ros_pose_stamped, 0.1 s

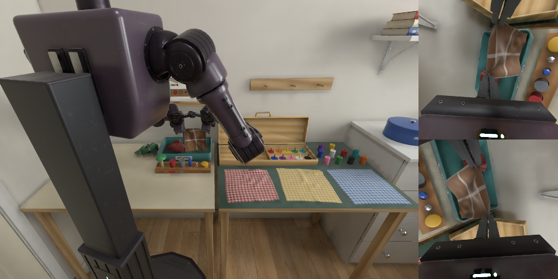R 555 -76 1013, 59 32 -74, 75 12 65, 2. L 517 42 1010, 66 10 -74, -69 -31 -65, 2. Base. Camera -366 -422 1482, 83 29 -48, 32 -95 -2
right_pose: {position: {x: 0.5550, y: -0.0760, z: 1.0130}, orientation: {x: 0.576, y: 0.734, z: 0.331, w: 0.143}}
right_gripper: {position: 0.0023}
left_pose: {position: {x: 0.5168, y: 0.0422, z: 1.0104}, orientation: {x: -0.767, y: 0.532, z: -0.261, w: 0.244}}
left_gripper: {position: 0.0023}
base: {forward: 0.0000, left: 0.0000, turn_left: 0.000}

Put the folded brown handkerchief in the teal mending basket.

right_pose: {position: {x: 0.5895, y: -0.0650, z: 0.9898}, orientation: {x: 0.573, y: 0.724, z: 0.351, w: 0.157}}
right_gripper: {position: 0.0016}
left_pose: {position: {x: 0.5519, y: 0.0534, z: 0.9873}, orientation: {x: -0.762, y: 0.524, z: -0.275, w: 0.265}}
left_gripper: {position: 0.0002}
base: {forward: -0.0001, left: 0.0000, turn_left: 0.000}
